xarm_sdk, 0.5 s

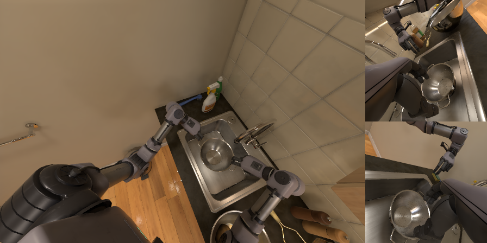R 487 -131 1038, 14 15 -98, -6 99 14, 63, tips 15 8 124, 24 86 125, 5 86 125, -11 40 66, -27 38 59. L 476 171 1038, 16 -15 -98, -2 99 -15, 62, tips 15 -8 125, 24 -86 125, 5 -85 125, -11 -40 66, -27 -38 60. Base. Camera 210 41 1732, 37 31 -88, 63 -77 0
right.set_servo_cartesian([487.0, -131.0, 1037.9, 171.7, 8.2, -178.0])
right.set_gripper_position(560)
right.move_thumb(15.1, 8.1, 124.4)
right.move_index(24.1, 86.3, 125.2)
right.move_middle(5.0, 86.4, 125.1)
right.move_ring(-11.3, 39.9, 65.9)
right.move_little(-27.1, 37.7, 59.2)
left.set_servo_cartesian([475.6, 171.0, 1037.7, -171.2, 8.8, -177.4])
left.set_gripper_position(550)
left.move_thumb(14.8, -8.5, 124.7)
left.move_index(24.0, -85.7, 125.4)
left.move_middle(5.0, -85.4, 125.4)
left.move_ring(-11.3, -40.5, 65.7)
left.move_little(-27.1, -37.9, 59.6)
base.move(0.0, 0.0, 0.0)

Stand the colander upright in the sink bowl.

right.set_servo_cartesian([484.2, -129.2, 1041.9, 171.5, 7.9, -177.9])
right.set_gripper_position(850)
right.move_thumb(14.9, -12.5, 122.5)
right.move_index(26.1, 104.9, 124.3)
right.move_middle(5.0, 106.2, 125.3)
right.move_ring(-11.3, 39.9, 66.3)
right.move_little(-27.3, 37.6, 59.3)
left.set_servo_cartesian([472.8, 172.3, 1042.0, -170.9, 8.4, -177.4])
left.set_gripper_position(850)
left.move_thumb(14.7, 12.7, 122.8)
left.move_index(26.0, -106.0, 124.5)
left.move_middle(5.0, -106.1, 125.5)
left.move_ring(-11.6, -40.8, 65.4)
left.move_little(-27.4, -37.9, 59.7)
base.move(-0.1, -0.1, 0.0)
